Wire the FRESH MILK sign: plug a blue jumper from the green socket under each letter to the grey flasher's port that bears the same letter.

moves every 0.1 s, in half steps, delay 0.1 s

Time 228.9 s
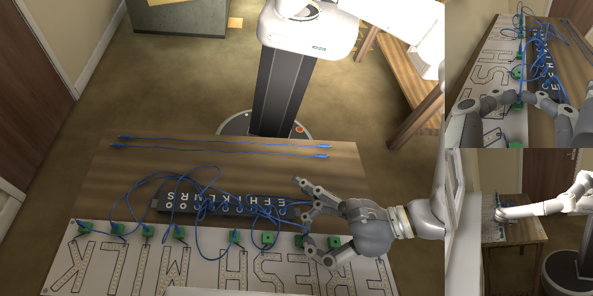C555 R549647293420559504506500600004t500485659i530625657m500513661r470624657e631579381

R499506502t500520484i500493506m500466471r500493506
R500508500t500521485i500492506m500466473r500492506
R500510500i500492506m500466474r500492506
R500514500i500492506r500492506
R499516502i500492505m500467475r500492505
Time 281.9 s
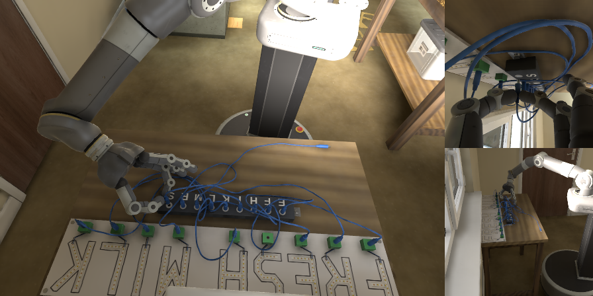C555 R469646315572559464544502590003t500484659i530593677m500510661r470593677e491554385

R500506500
R500504500t500513492m500480487
R500504500
R500506500t500514491i500501500m500478485r500501500
Rt500516490m500474483
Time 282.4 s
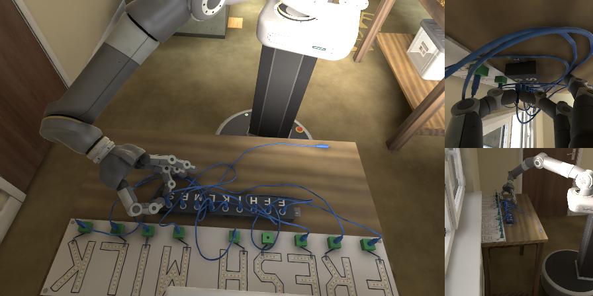C555 R469647315572559464544502590003t500484659i530594676m500510661r470594676e490555385

R500506500t500518488m500471479
R500508500t500520486m500468476
Rt500523484m500466472
R502508501t500525482m500463469
hold
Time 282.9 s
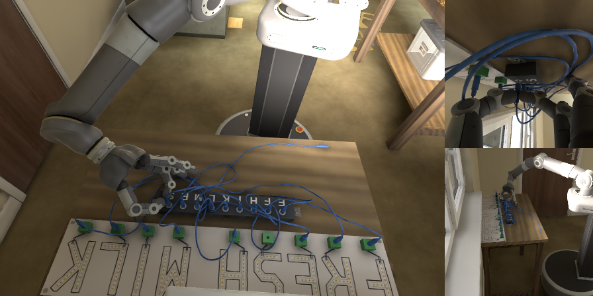C555 R469648315572559463544502590003t500484659i530595676m500510661r470595676e490555385

R502510501
hold
hold
R502504501
R502502501t500519487i500508496m500471478r500508496
R500500500t500506495i500520489m500490492r500519490
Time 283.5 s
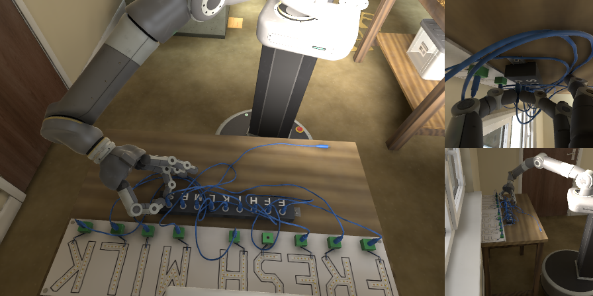C555 R469648315572559464544502590002t500484659i530596676m500510661r470596676e490555385

R500498500t500497499i500522487m500505498r500523486
R503494500t500496499i500520487m500508499r500520486
R504488498t500495499i500514489m500509499r500512490
R509490494t500497500m500506501r500510492
R510498492m500502500r500509492
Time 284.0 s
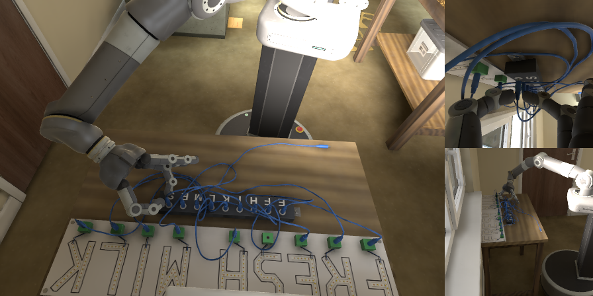C555 R470646315572560464544502590014t500480658i530622659m500518660r470620661e491553385

R508502496i500503497m500499500r500505496
R504500498m500499500
Ri500504496
R500500500
Rt500504500i500503497m500496500
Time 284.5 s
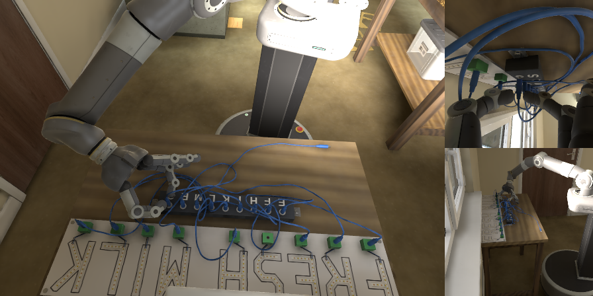C555 R471646314572560464544502590014t500480658i530622659m500517660r470623659e492553384

R499498502t500505500m500495500
Rt500505500m500495500
Rt500504500i500503497m500495500
R500502500t500504500m500495500
R500504500t500503498i500503497m500494497r500501499
Rt500511492i500500499m500481487r500498501
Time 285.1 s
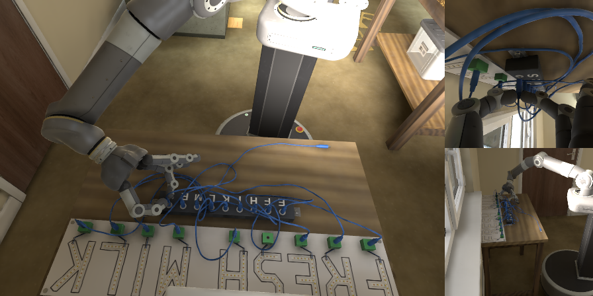C555 R470646314572560464544502590004t500485658i530621660m500512661r470623659e492553384

R500508500t500518486i500497503m500470476r500495504
R501510498t500522484i500494505m500465472r500492506
R502512501i500494505r500493505
R502514501i500493505r500495503
R499516502i500494504m500466473r500499501
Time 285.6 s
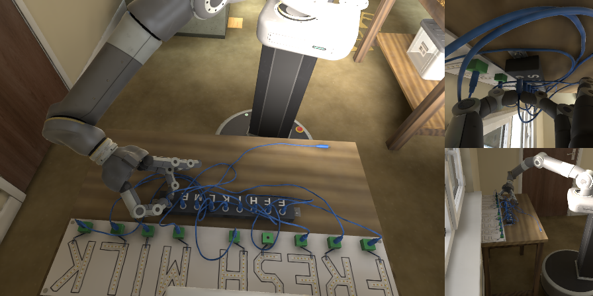C555 R471647314572559463544502590001t500487656i530614666m500511659r470608670e492554384

R499520502i500496503
R499522502t500521486i500495503r500503498
R499520502
Ri500498501m500466474
Ri500497501r500501499
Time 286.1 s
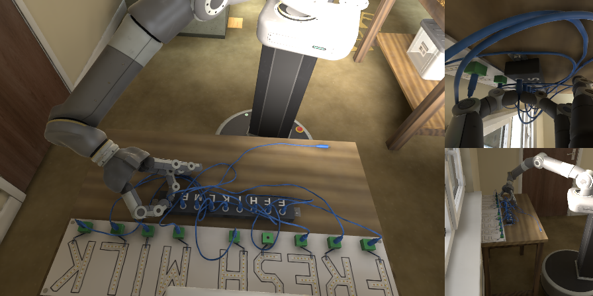C555 R471648313572559463544502590001t500487656i530606672m500511659r470606671e492555384

Ri500496502
hold
Ri500495503
hold
hold
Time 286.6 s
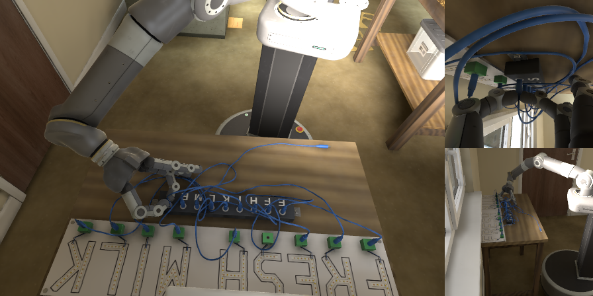C555 R471648313572559463544502590001t500487656i530601674m500511659r470603673e492555384

hold
R498510503r500504498
R498504503t500517489i500504498m500471479
R499502502t500505496i500513492m500488492r500512492
R498500503t500492501i500519488m500506500r500516488
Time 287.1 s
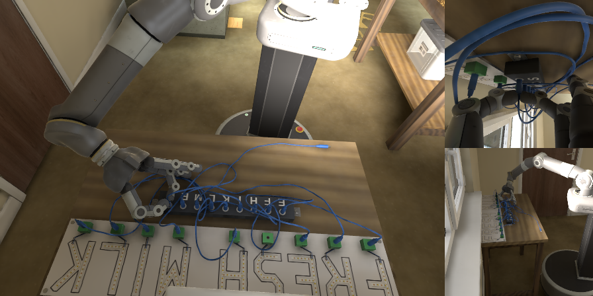C555 R471648314572559464544501590001t500487657i530603673m500511659r470607671e492554384

R495498504t500489502i500516489m500511501r500513490
R492494504t500489502i500512491m500513501
R485486507r500505496
R478476511t500497500i500505496m500503500r500505496
R471462514i500505495r500505496
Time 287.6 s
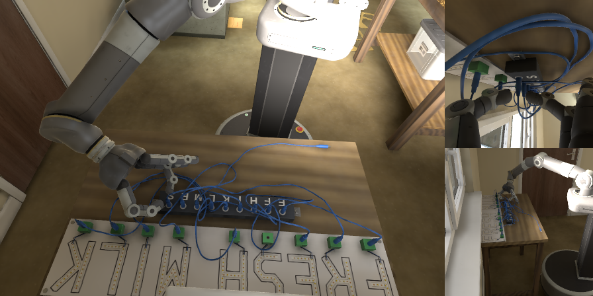C555 R468646315572560464544502590024t500475658i530620661m500523660r470618663e491554385

R470452515t500501500i500504496m500499500r500505495
R476450513r500504496
R489454509i500503497
R518460513502496501500r500503497
R550464523503494502500
